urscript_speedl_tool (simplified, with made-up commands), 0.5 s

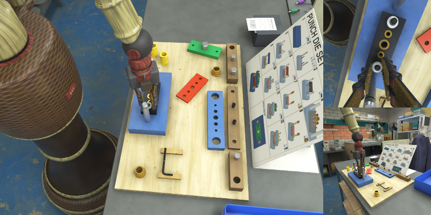R -92 813 550, 0 100 0, 97 0 25, 21. Base. Camera 1774, -5 84 54, 100 5 0

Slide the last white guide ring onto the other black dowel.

speedl(in_tool([0.000, -0.001, 0.022, 0.00, 0.00, 0.01]), a=5)
rq_move(188)
set_base([0.000, 0.000, 0.000])
